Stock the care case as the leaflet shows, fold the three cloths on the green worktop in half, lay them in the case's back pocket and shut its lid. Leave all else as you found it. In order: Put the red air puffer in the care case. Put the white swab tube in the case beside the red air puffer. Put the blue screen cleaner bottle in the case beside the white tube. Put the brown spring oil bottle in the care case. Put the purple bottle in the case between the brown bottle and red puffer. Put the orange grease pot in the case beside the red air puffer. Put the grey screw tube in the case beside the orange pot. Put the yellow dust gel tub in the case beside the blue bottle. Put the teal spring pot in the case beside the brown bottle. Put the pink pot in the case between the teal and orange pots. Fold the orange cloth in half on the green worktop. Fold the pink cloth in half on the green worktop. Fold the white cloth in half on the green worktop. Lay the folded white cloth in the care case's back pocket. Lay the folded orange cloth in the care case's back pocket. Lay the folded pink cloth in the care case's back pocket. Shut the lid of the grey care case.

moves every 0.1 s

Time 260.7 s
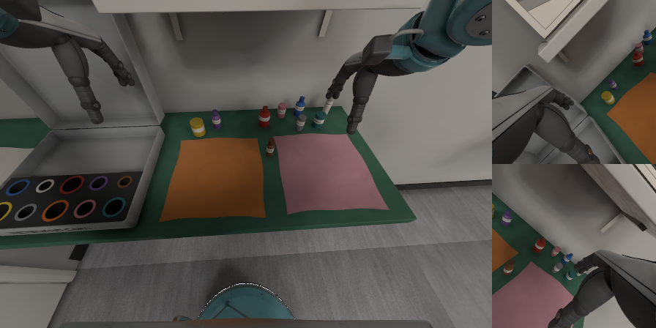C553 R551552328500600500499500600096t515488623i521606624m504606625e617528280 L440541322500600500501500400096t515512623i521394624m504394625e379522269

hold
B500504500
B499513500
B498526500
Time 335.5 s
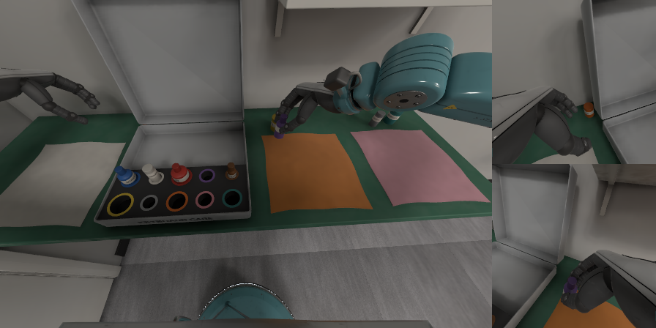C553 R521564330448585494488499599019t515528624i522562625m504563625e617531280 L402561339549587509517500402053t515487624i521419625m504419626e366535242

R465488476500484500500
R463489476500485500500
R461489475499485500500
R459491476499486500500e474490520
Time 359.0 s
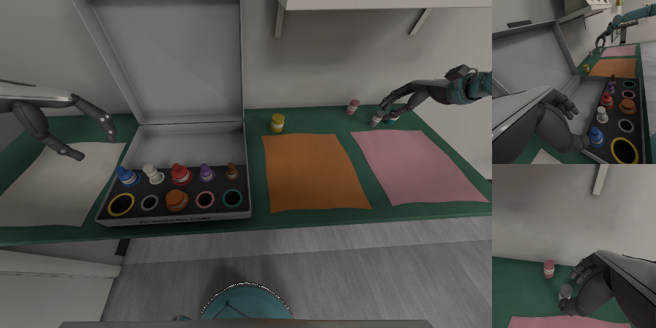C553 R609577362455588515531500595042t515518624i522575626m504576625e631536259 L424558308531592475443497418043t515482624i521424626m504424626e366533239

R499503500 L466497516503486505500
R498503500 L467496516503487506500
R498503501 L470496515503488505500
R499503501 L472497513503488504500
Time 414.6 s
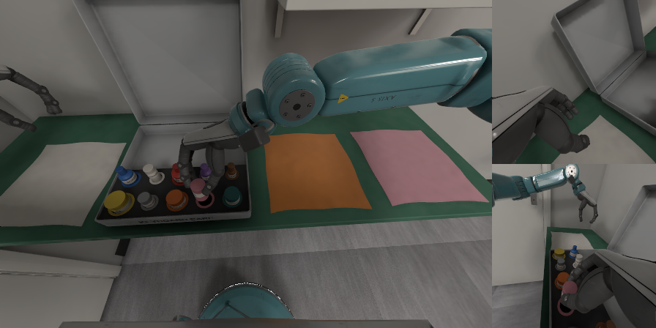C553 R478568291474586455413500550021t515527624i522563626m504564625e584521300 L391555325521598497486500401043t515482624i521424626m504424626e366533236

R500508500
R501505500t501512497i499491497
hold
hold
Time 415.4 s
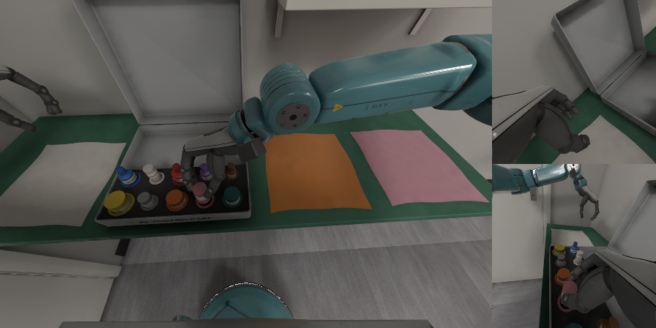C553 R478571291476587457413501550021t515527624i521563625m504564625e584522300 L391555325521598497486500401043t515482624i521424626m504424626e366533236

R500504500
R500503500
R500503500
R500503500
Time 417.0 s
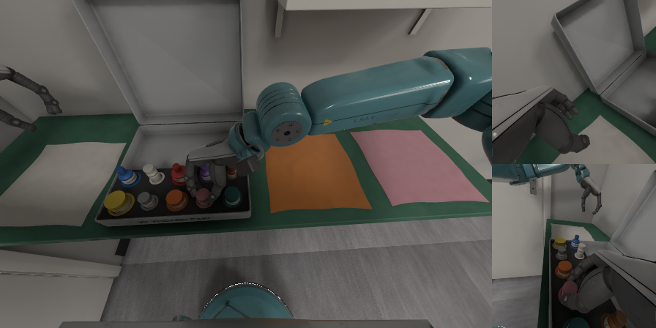C553 R478578291477588457413502550021t515527624i521563625m504564625e582524301 L391555325521598497486500401043t515482624i521424626m504424626e366533236

hold
R500500500
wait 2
Rt500506499i500495499m500499500
Rt500501500i500499500m500499500
Rt500499500i500501500m500501500
Rt500499500i500502500m500502500
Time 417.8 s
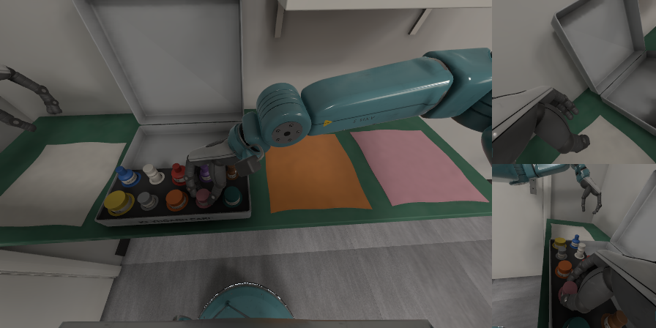C553 R478578291477588457413502550024t514526625i521564626m504564625e582524301 L391555325521598497486500401043t515482624i521424626m504424626e366533236

Rt500498500i500502500m500503500
Rt500497500i500503500m500503500
Rt501495500i500507500m500505500
Rt501497500m500505500
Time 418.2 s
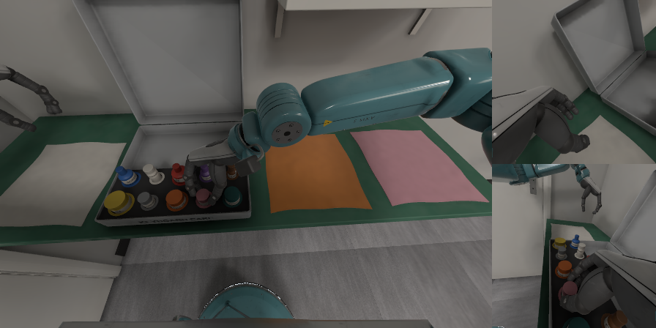C553 R478578291477588457413502550031t514523625i521568626m504569625e582524301 L391555325521598497486500401043t515482624i521424626m504424626e366533236

hold
hold
hold
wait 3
R500496500 L504500500
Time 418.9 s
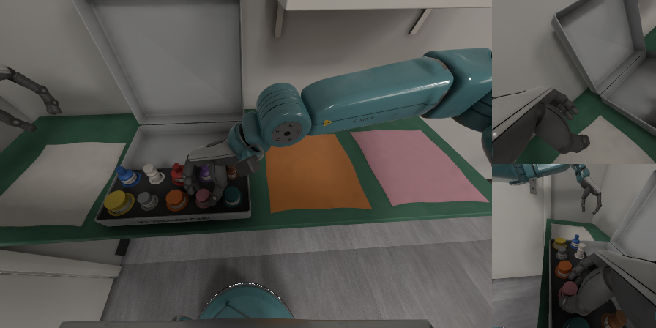C553 R478578291477588457413502550036t515521625i521573626m504572625e582524301 L391555325521598497486500401043t515482624i521424626m504424626e366533236

R500491500 L509500501
R500485500e501489498 L516500501501500501500
R501479500 L523500502501499501500
R505473502501502500500 L530499503500499501500
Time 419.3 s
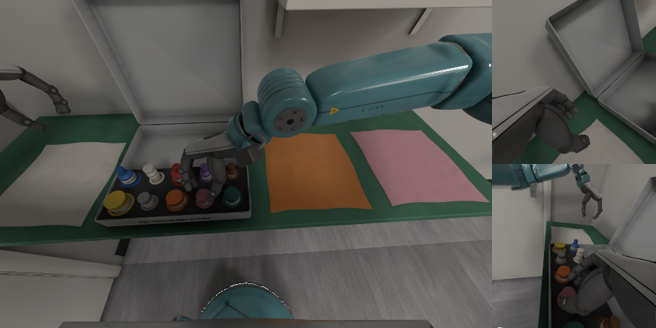C553 R478571291477588457413502550036t515521625i521573626m504572625e583520300 L398554325520598498486501401043t515482624i521424626m504424626e366533237

R513471504501504499500 L537499503500499501500
R526479508502508498500 L544500503500499502500
R538489511504511497500e534484480 L548500504500499502500
R544496513504513496500 L550500505500499502500
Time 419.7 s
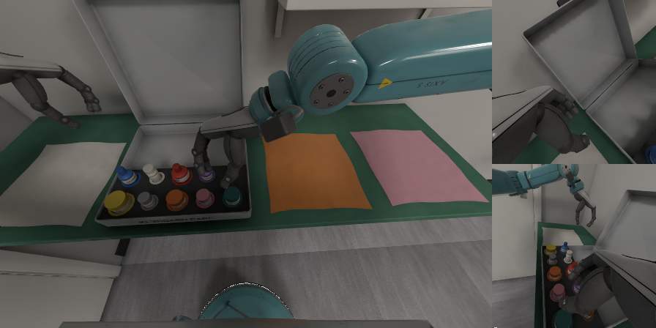C553 R489563295475590464420502560036t515521625i521573626m504572625e593514294 L416554327517598498488500401043t515482624i521424626m504424626e367534247

R544499514504514496500 L551500504500498502500
R544500515504514496500 L551500503
R544499514504513495500 L551500503501499501500e518498539
R544499513504513495500e530499472 L551501503501498502500e521497540
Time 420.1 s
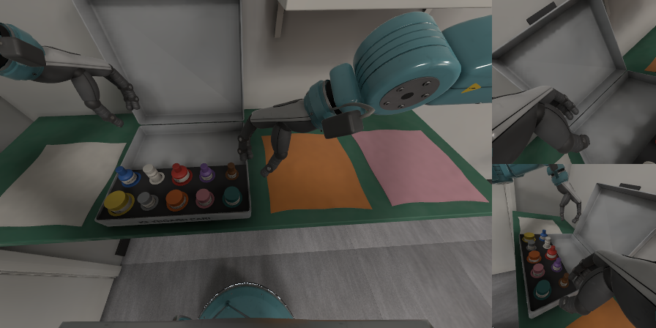C553 R508562301474593474434502575036t515521625i521573626m504572625e609513284 L437554329515599499490500400043t515482624i521424626m504424626e374534263

R544499514504514496500e529501471 L551502502500498502500e527496542
R545499515504514495500e526504471 L551503501500498502500e532496542
R544500515504513495500e523506473 L551505500500498503500e536494541
R544501516503513494500 L551506499500498503500
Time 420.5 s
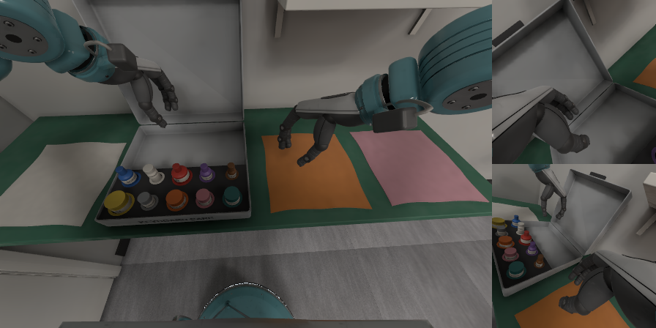C553 R527562308476596485451501587036t515521625i521573626m504572625e621514271 L459556329511599499493500400043t515482624i521424626m504424626e387532281

R544500517503513493500 L551506498500497503500
R543500518503513493500 L550507498500497503500
R541501518503512493500 L548507498501498503500
R538501518502511493500 L546507498501498503500
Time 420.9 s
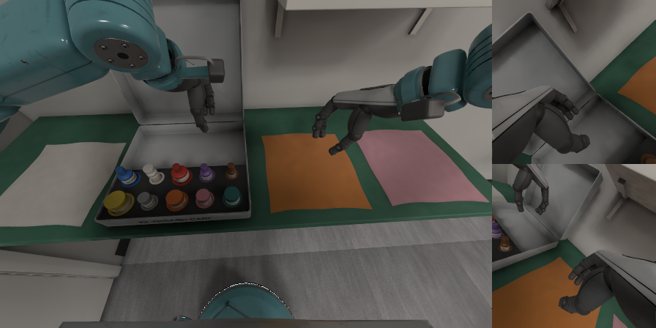C553 R546562316483598493468501595036t515521625i521573626m504572625e627518262 L481559328506600500497500400043t515482624i521424626m504424626e407530296

R535501517502511493500e505501490 L543506498500497502500e545495518
R531501515502510493500 L539506498500498502500e539489512
R528501514501508494500 L535505498500498502500e535484508
R526501513501507495500 L531504498501498502500e532486505
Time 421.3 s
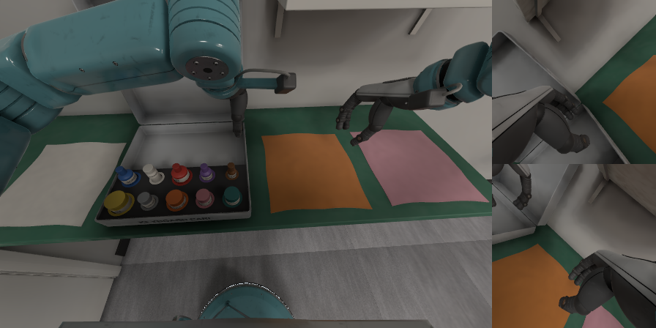C553 R560563323492600497482501598036t515521625i521573626m504572625e629519258 L498561328503600500501500400043t515482624i521424626m504424626e425526302

R524501512501507495500 L528504498e529487503
R519501509501506495500 L524503498500499501500e524486501
R516501508501505496500 L520503499e522490500
R514501507501504497500 L517502500500499501500
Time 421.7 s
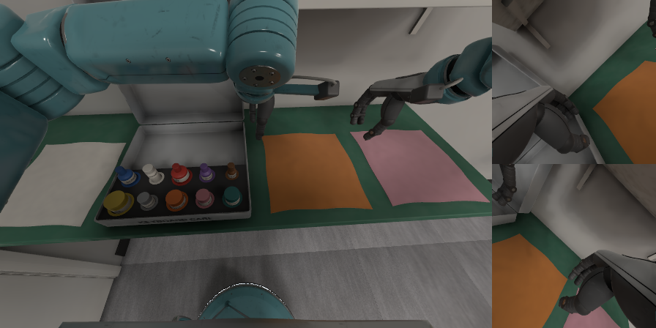C553 R569563327498600499492501600036t515521625i521573626m504572625e630520257 L509563327500600500503500400043t515482624i521424626m504424626e436521302

R511501505501503498500 L513502499
R507501504501503499500 L509502500
R505500503500502499500 L506501500
hold
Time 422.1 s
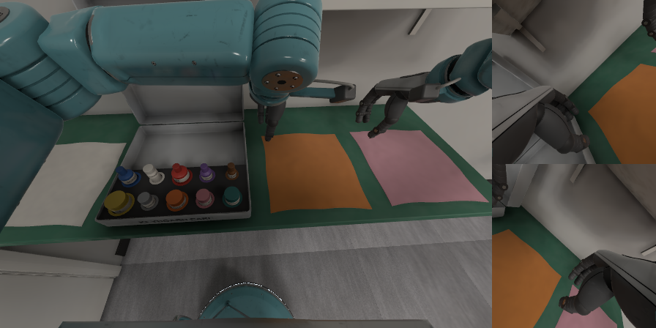C553 R573564330500600500496500600036t515521625i521573626m504572625e630520257 L513564327500600500504500400043t515482624i521424626m504424626e441521303

L501500500
hold
hold
L500501500
R500501500
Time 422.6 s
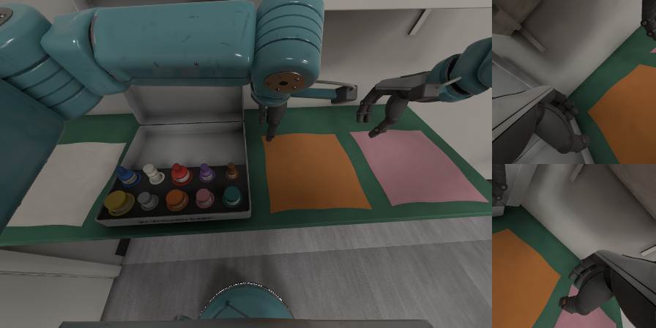C553 R573564330500600500496500600036t515521625i521573626m504572625e630520257 L513564327500600500504500400043t515482624i521424626m504424626e441521303

Re500497499 Le501497498
R500501500e499493499 L500501500
Re499489498 Le500493496
Re499488498 Le500492495
